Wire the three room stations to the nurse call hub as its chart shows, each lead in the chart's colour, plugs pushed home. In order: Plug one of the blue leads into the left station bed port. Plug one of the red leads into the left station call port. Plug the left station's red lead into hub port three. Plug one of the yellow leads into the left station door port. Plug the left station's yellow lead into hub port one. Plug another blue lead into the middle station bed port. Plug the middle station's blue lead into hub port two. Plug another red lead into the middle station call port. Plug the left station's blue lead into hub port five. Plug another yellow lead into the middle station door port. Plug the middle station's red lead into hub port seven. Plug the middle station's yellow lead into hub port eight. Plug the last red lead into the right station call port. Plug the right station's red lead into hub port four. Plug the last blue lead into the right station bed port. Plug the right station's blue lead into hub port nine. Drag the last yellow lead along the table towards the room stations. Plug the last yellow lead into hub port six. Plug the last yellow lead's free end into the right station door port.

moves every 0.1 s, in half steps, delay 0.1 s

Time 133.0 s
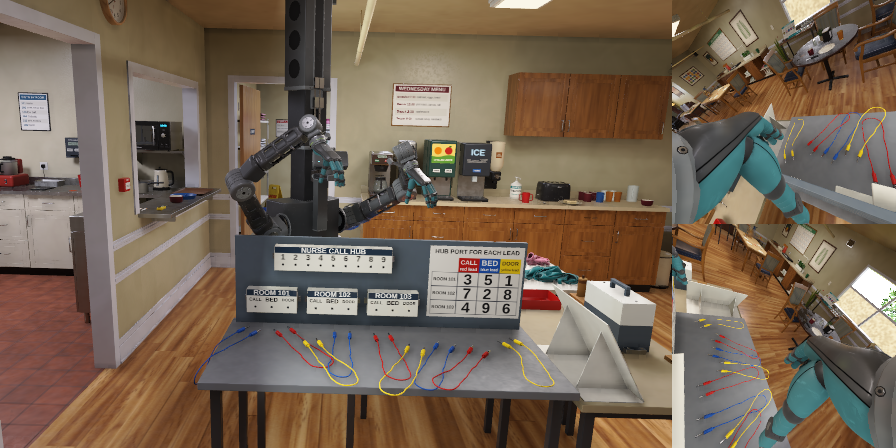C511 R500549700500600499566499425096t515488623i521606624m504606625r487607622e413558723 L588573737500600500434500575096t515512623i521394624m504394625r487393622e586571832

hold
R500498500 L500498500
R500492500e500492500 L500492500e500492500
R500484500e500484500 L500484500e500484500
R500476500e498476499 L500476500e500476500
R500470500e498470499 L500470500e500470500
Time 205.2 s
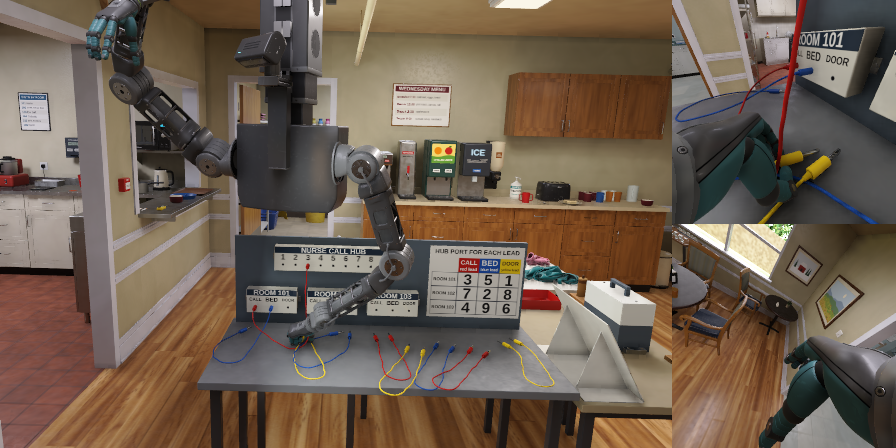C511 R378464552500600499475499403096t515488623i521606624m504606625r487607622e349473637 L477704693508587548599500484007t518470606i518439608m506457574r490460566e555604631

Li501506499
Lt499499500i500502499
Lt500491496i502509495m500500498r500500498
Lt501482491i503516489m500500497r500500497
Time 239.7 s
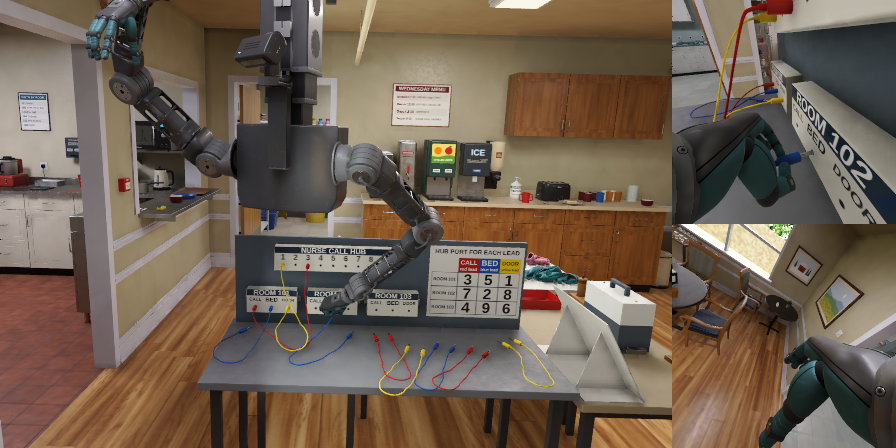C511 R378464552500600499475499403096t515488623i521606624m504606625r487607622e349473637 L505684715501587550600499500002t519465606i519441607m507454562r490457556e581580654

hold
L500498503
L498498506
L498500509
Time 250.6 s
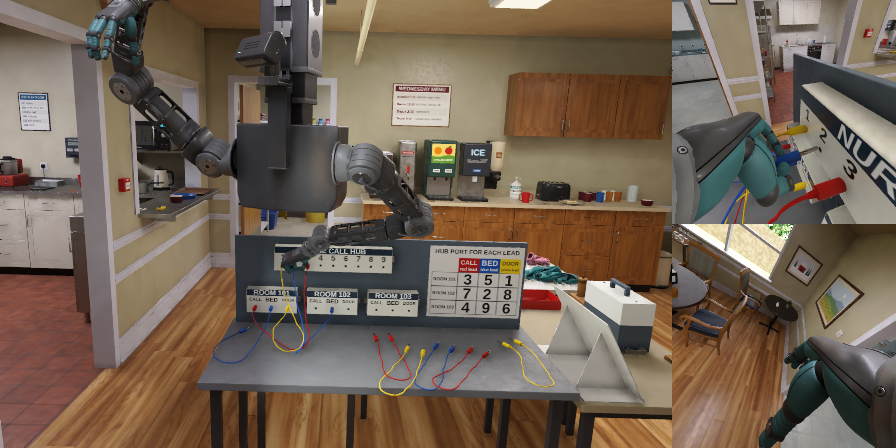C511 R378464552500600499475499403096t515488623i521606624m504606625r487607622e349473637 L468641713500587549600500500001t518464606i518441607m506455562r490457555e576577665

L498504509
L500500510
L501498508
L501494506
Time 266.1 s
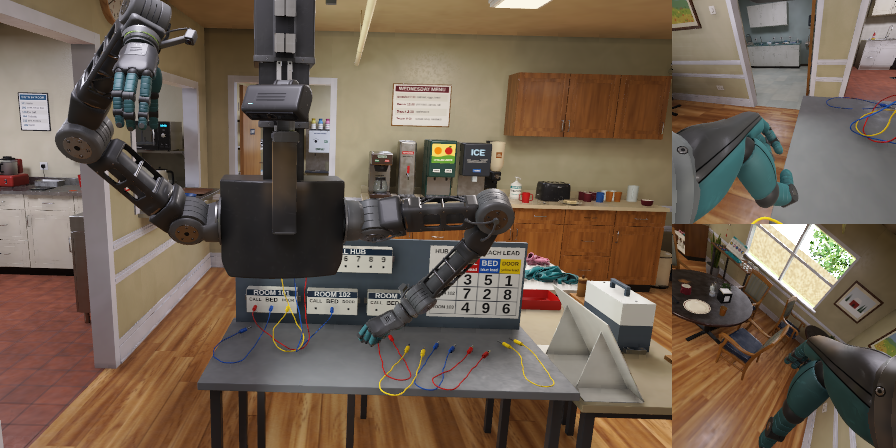C511 R419500470500600499512499401096t515488623i521606624m504606625r487607622e361509539 L536667619476587544588501547015t517474607i517432608m506457574r490460566e610554576

B464502416
B462500414
B461499412
B460496410
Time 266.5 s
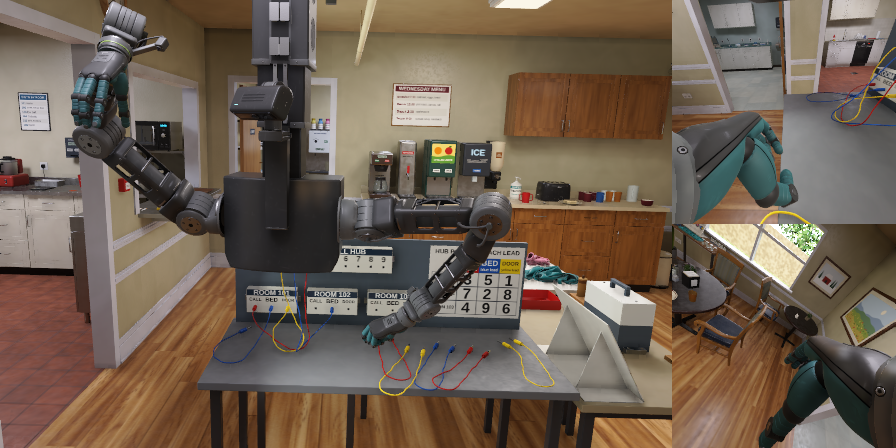C511 R388500504500600499485499401096t515488623i521606624m504606625r487607622e350509591 L540667616489587548598501522015t517474607i517432608m506457574r490460566e599554553

B460493410
B460490409
B461488410
B462486410
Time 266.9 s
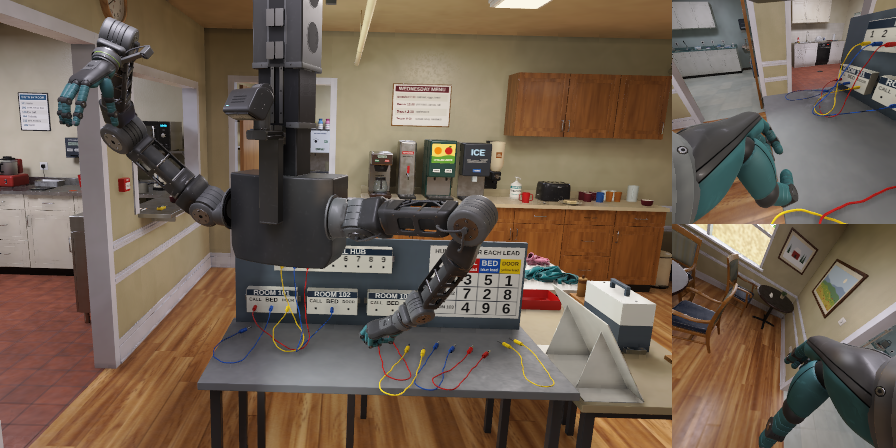C511 R367500539500600499464499407096t515488623i521606624m504606625r487607622e348509627 L540667615500587550600501499015t517474607i517432608m506457574r490460566e585554541

B464484411
B466482413
B469480415
B472479418
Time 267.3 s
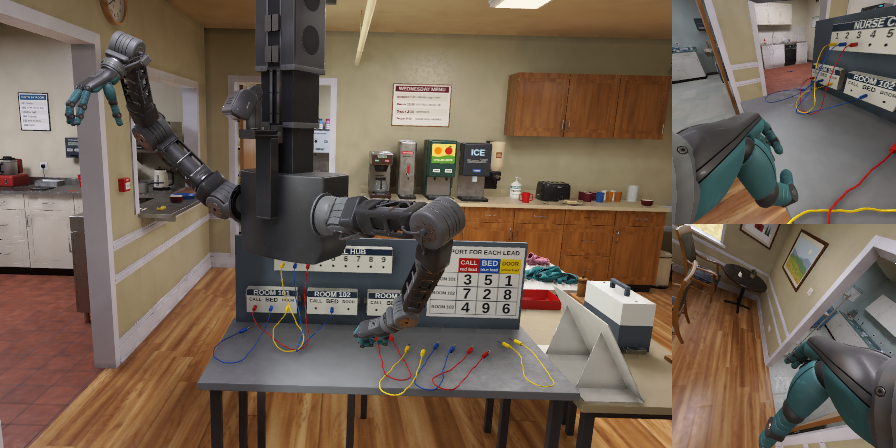C511 R349500584500600499441499419096t515488623i521606624m504606625r487607622e353509674 L536667613512587548597501474015t517474607i517432608m506457574r490460566e560554531

B475479421
B477480424
B480480428
B483481432
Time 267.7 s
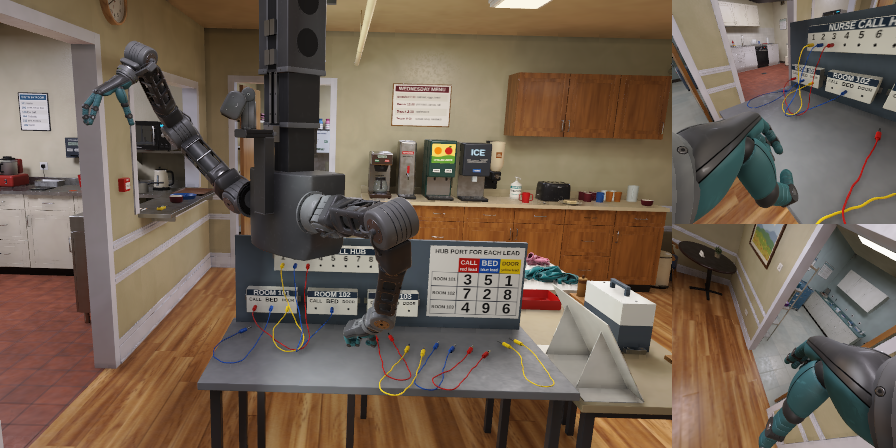C511 R339500626499600499425499434096t515488623i521606624m504606625r487607622e363509713 L528667612523587544588501453015t517474607i517432608m506457574r490460566e533554527

B485482437
B488483442
B490484448
B492487454
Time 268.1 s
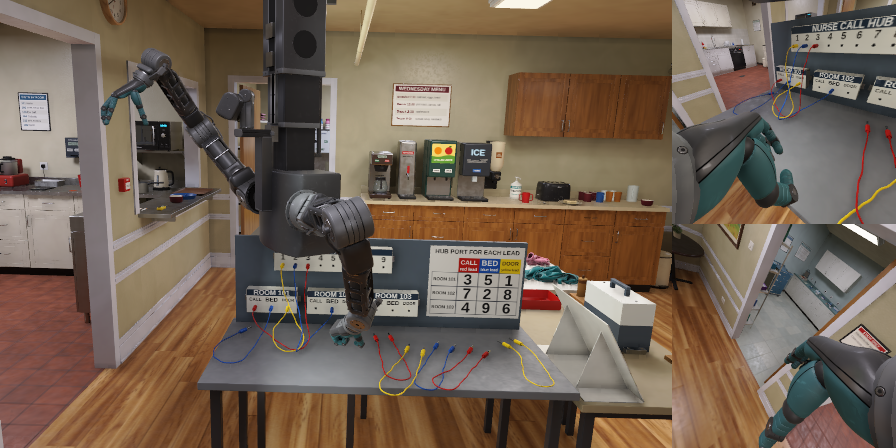C511 R336500660499600500414499449096t515488623i521606624m504606625r487607622e376509741 L520667612531587539578501438015t517474607i517432608m506457574r490460566e509554527

B493489460
B495490466
B497492472
B498494478
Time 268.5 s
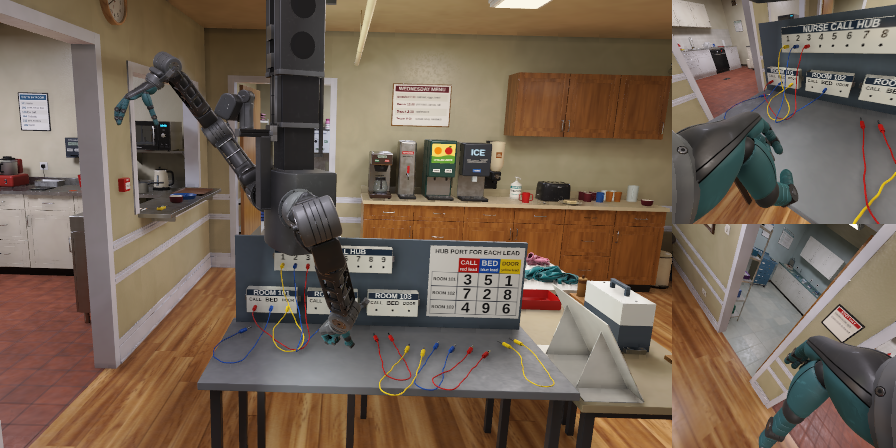C511 R337500681499600500408499460096t515488623i521606624m504606625r487607622e386509757 L513667612535587535570501429015t517474607i517432608m506457574r490460566e492554529

B498496485
B499498492
hold
L498500499
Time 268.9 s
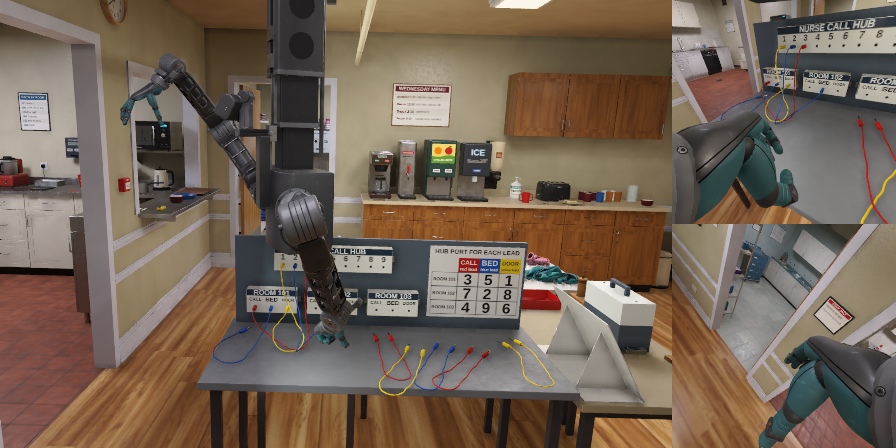C511 R337500690499600500407499464096t515488623i521606624m504606625r487607622e390509763 L510667612537587534567501426015t517474607i517432608m506457574r490460566e486554530

hold
hold
hold
hold
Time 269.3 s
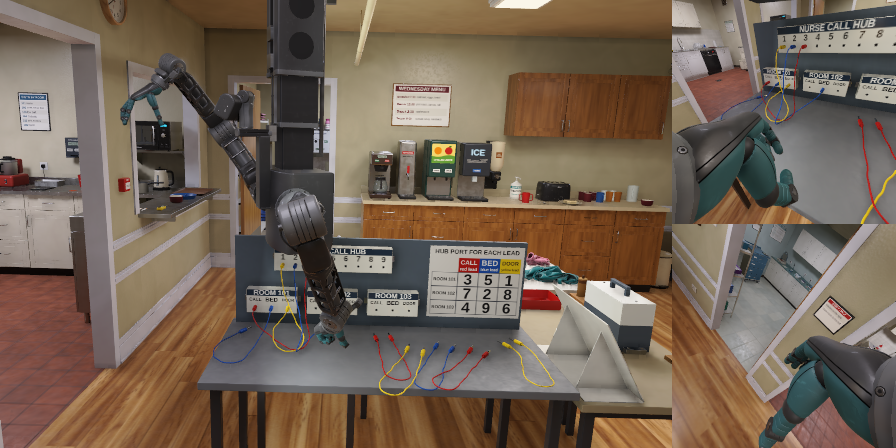C511 R337500689499600500407499464096t515488623i521606624m504606625r487607622e390509762 L510667612537587534567501426015t517474607i517432608m506457574r490460566e486554530

L517512532500488500500
L535522565500476500500
L548528586501470498500
L544528582500472500500
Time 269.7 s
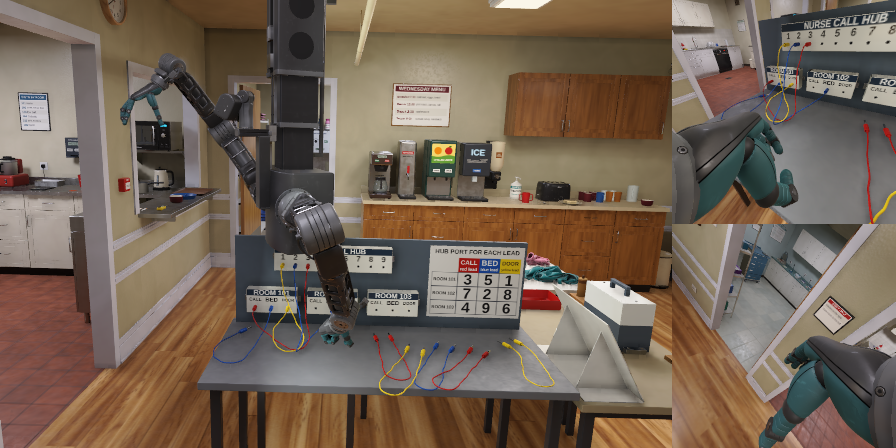C511 R337500689499600500407499464096t515488623i521606624m504606625r487607622e390509762 L514670620533587538574501433015t517474607i517432608m506457574r490460566e496559530

L541528583500472500500
L544526582500472500500
L545526584500470500500e579574549
L544528582498470499500
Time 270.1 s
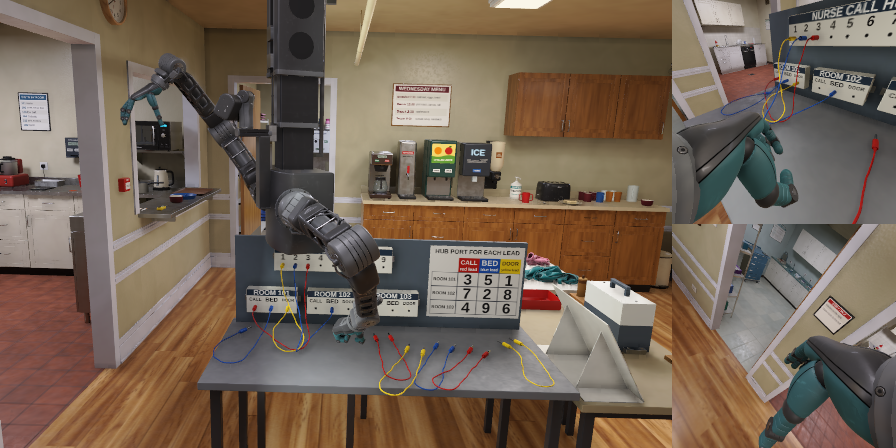C511 R337500689499600500407499464096t515488623i521606624m504606625r487607622e390509763 L523676638525586544586501450015t517474607i517432608m506457574r490460566e516573537

L542530581500472500500
L546526582501472498500
L546526582501472498500e557566573
L544528582498470499500
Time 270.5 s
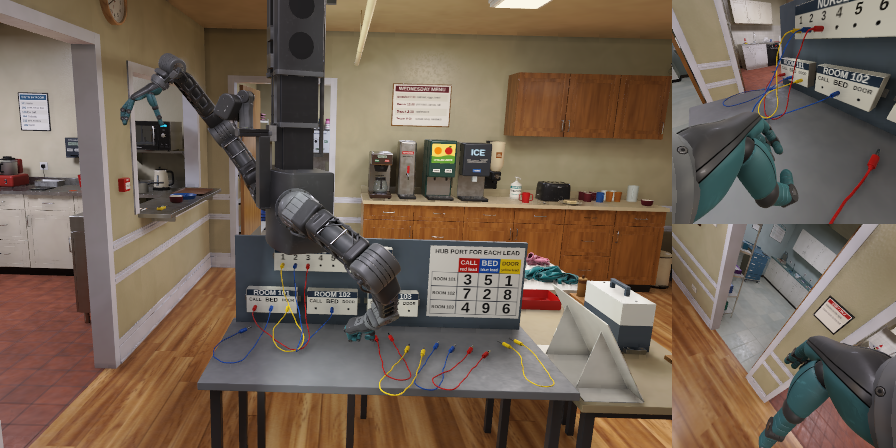C511 R337500689499600500407499464096t515488623i521606624m504606625r487607622e390509763 L532682655515586548595501469015t517474607i517432608m506457574r490460566e530587549

L542528584498472499500
L547526585500472500500
L545528584500472500500e537552600
L542528584500470500500e527554605
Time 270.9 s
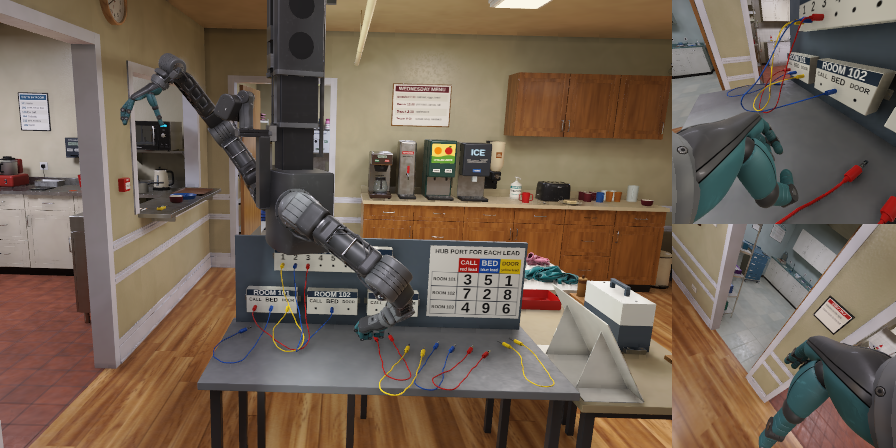C511 R337500689499600500407499464096t515488623i521606624m504606625r487607622e390509762 L541687672505586550599501489015t517474607i517432608m506457574r490460566e541599567

L541528583500470497500
L542526578500474497500
L529516553498484499500
L512508523500492500500
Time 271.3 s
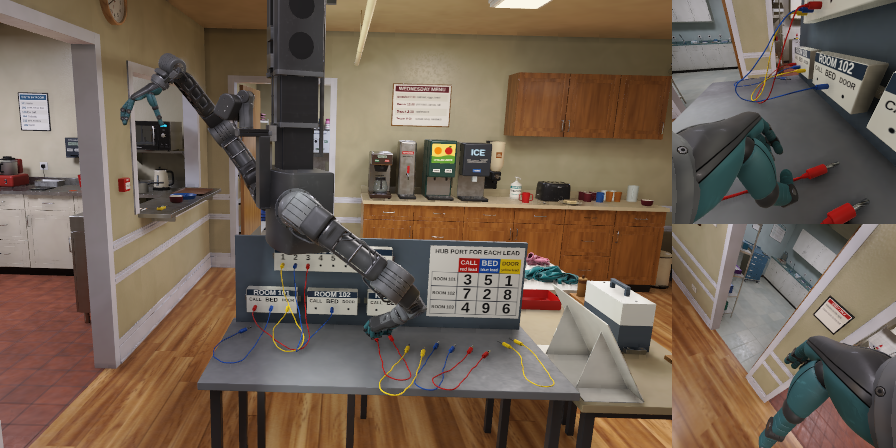C511 R337500689499600500407499464096t515488623i521606624m504606625r487607622e390509763 L549693688496586551600500508015t517474607i517432608m506457574r490460566e547609590

L502504501
hold
hold
L500500500
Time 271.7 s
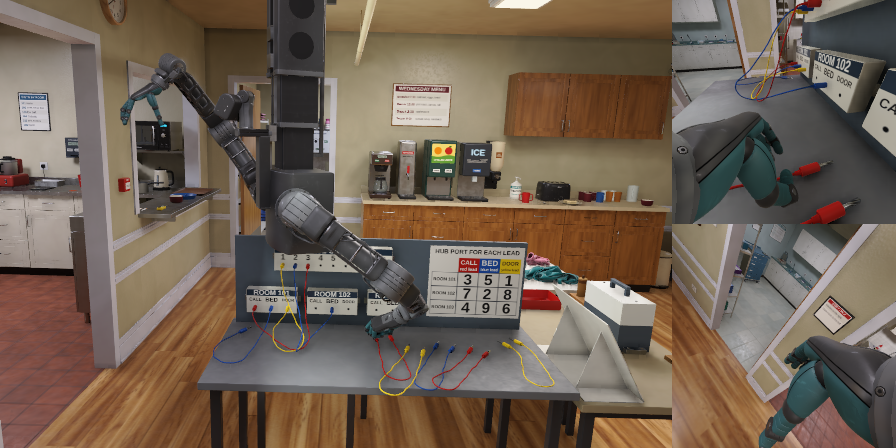C511 R337500689499600500407499464096t515488623i521606624m504606625r487607622e390509763 L549693690495586551599500510015t517474607i517432608m506457574r490460566e547610595

hold
hold
L499512520498500499500
L498526540497498500500
L497532547
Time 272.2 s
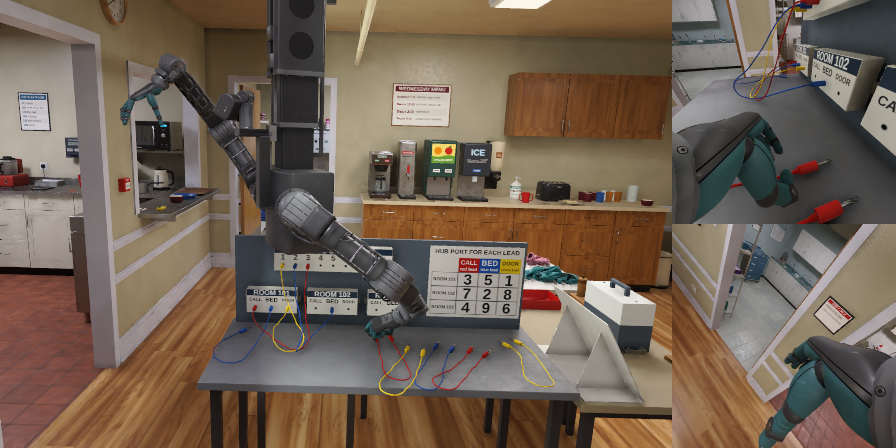C511 R337500689499600500407499464096t515488623i521606624m504606625r487607622e390509763 L549695692495586550599500510015t517474607i517432608m506457574r490460566e547610596

L498532537497498500500
L499528520
L498524512
L501522506
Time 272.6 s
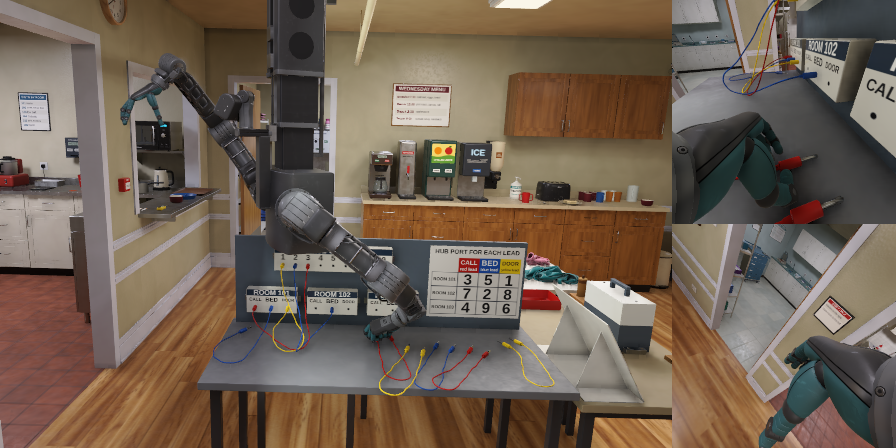C511 R337500689499600500407499464096t515488623i521606624m504606625r487607622e390509763 L549701699494587549599500512015t517474607i517432608m506457574r490460566e546614607

L500520503
L500512503
L500506500
hold
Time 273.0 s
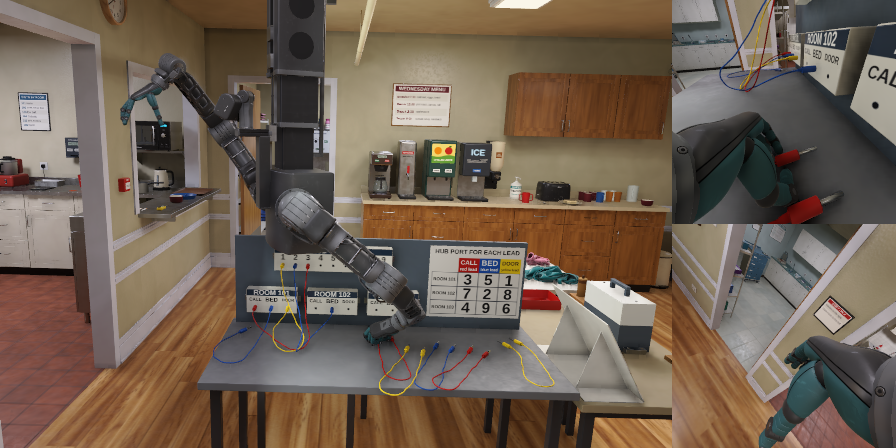C511 R337500689499600500407499464096t515488623i521606624m504606625r487607622e390509763 L549704699494587549599500512014t517474606i517432608m506457574r490460566e545616610

hold
hold
Lt499500500i500499500
hold
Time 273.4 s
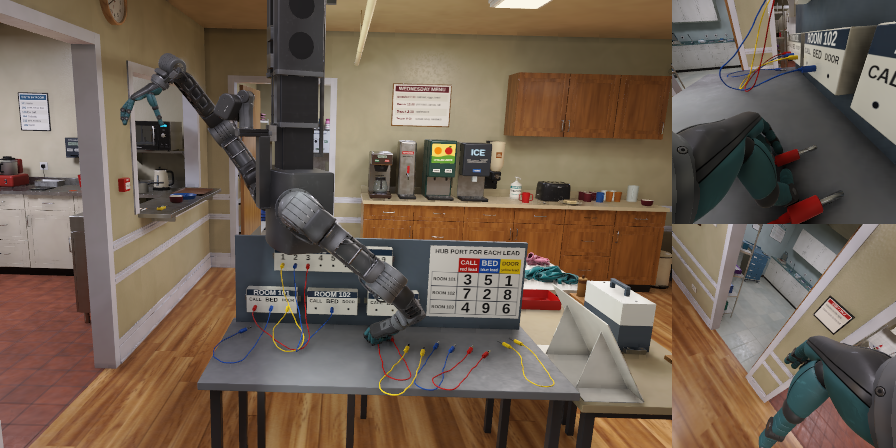C511 R337500689499600500407499464096t515488623i521606624m504606625r487607622e390509763 L549704699494587549599500512014t518474606i517432608m506457574r490460566e545616609

hold
hold
L498500499t500499500i500502500
Lt500496499i501504499
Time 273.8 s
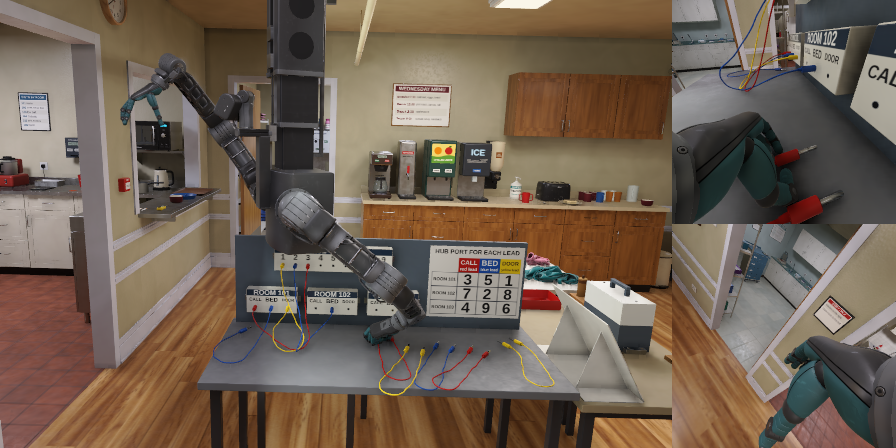C511 R337500689499600500407499464096t515488623i521606624m504606625r487607622e390509763 L549704699494587549599500512014t518474606i517432608m506457574r490460566e545616609

Lt501488496i502511495m500500497r500500497
Lt502480492i503518491
L499498502t502480490i503518490m500500497r500500497
Lt502484493i503514494m500500497r500500497
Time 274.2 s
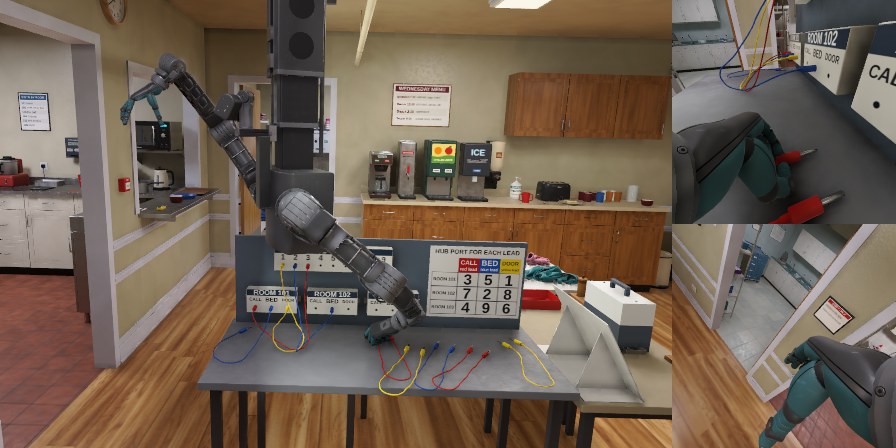C511 R337500689499600500407499464096t515488623i521606624m504606625r487607622e390509763 L549704699494587549599500512002t518465604i518440605m506457571r490460563e545616609

Lt501489494i502511495m500500497
Lt500494497i501508497m500500497r500500497
Lt500496497i501506497m500500497r500499497
Lm500500497
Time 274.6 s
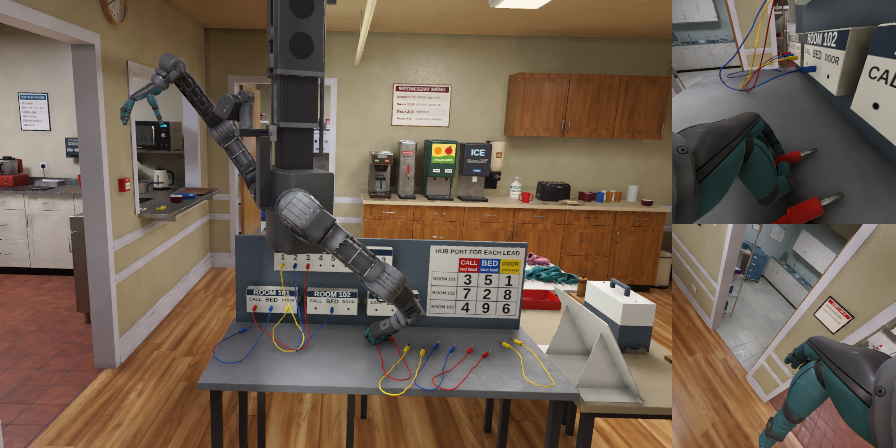C511 R337500689499600500407499464096t515488623i521606624m504606625r487607622e390509763 L549704699494587549599500512001t518465605i518440606m506457568r490460560e545616609

Lt500492496i501509496m500500497r500499497
Lm500500497
Lm500499498r500499498
L501498498i502509496
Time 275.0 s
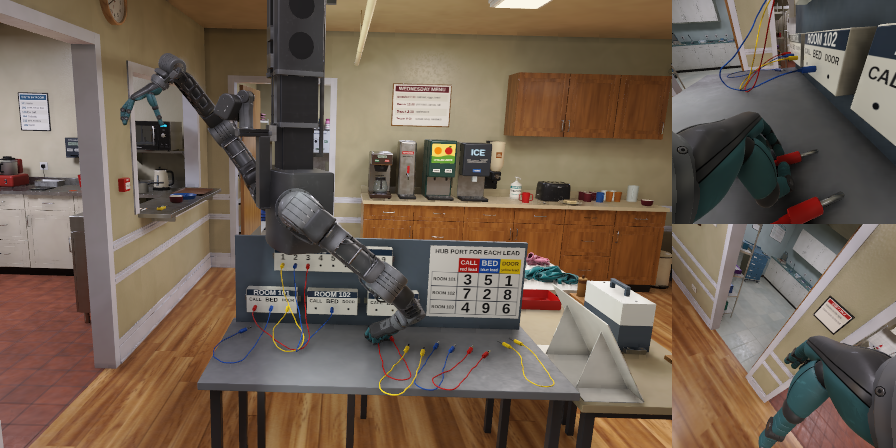C511 R337500689499600500407499464096t515488623i521606624m504606625r487607622e390509763 L549704699494587549599500512001t518465605i518440606m507456564r490458557e545616609

L501482496m500499499r500499499
L499462494m500499499
L490440490
L472428487e511476442
